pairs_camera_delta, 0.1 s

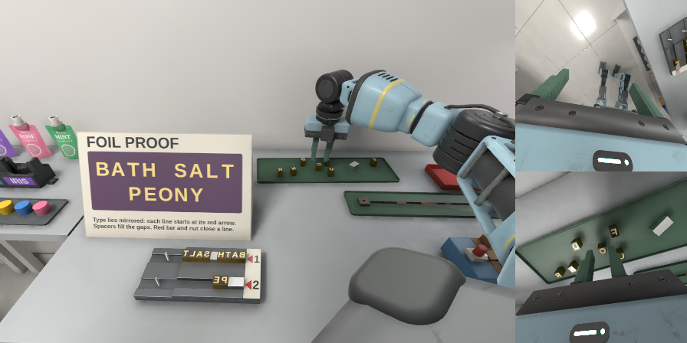R 187 -46 712, -1 79 61, 99 8 -9, 26. L -317 137 63, 0 79 61, 76 -40 51, 110. Base. Head -40 38. Camera 1253, 0 -79 -61

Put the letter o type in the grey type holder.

R: position x=+1 y=+10 z=+8 rotation rx=+0.0 ry=-0.4 rz=-0.3 | L: position x=+0 y=+0 z=+0 | base forward=+0 left=+0 turn_left=+0.0 | head pan=+0.1 tilt=+0.0
